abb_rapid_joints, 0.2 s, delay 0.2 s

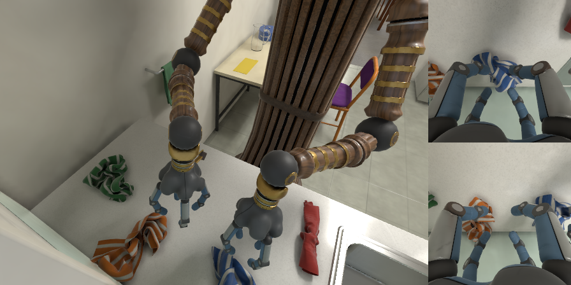R joints 19 41 -64 82 27 -89 -7, 766 -15 1060, 26 3 -97, 58 79 18, 75, tips 0 -47 178, 47 0 179, 0 47 179, -47 0 179. L joints 46 26 -67 99 12 -89 -12, 730 208 1040, 37 5 -93, -75 61 -27, 63, tips 0 42 179, 42 0 178, 0 -41 179, -42 0 178. Torso joints 637. Camera 936 250 1701, -53 -40 -75, -61 79 0
T_ROB_R: MoveAbsJ [18.7,41.3,-63.9,82.4,27.4,-88.9,-7.4], vmax, fine, tool0;
T_ROB_R: g_MoveTo 74.6;
T_ROB_R: Set_thumb [0.0,-47.3,178.4];
T_ROB_R: Set_index [47.4,0.0,178.7];
T_ROB_R: Set_middle [0.0,46.8,178.8];
T_ROB_R: Set_ring [-47.0,0.1,178.6];
T_ROB_L: MoveAbsJ [45.9,25.6,-67.3,98.5,12.5,-88.9,-11.7], vmax, fine, tool0;
T_ROB_L: g_MoveTo 63.5;
T_ROB_L: Set_thumb [0.0,41.6,178.7];
T_ROB_L: Set_index [41.8,-0.1,178.5];
T_ROB_L: Set_middle [-0.1,-41.4,178.5];
T_ROB_L: Set_ring [-41.6,-0.3,178.5];
Set_torso [636.7];

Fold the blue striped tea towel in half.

T_ROB_R: MoveAbsJ [14.6,41.6,-63.3,79.4,26.9,-87.4,-5.3], vmax, fine, tool0;
T_ROB_R: g_MoveTo 50.2;
T_ROB_R: Set_thumb [0.0,-37.9,178.0];
T_ROB_R: Set_index [35.5,0.0,177.4];
T_ROB_R: Set_middle [0.0,33.7,177.4];
T_ROB_R: Set_ring [-35.1,0.2,177.3];
T_ROB_L: MoveAbsJ [55.9,19.9,-66.8,104.7,16.1,-88.7,-19.4], vmax, fine, tool0;
T_ROB_L: g_MoveTo 79.3;
T_ROB_L: Set_thumb [0.0,49.5,178.7];
T_ROB_L: Set_index [49.6,-0.1,178.5];
T_ROB_L: Set_middle [-0.1,-49.3,178.5];
T_ROB_L: Set_ring [-49.4,-0.3,178.5];
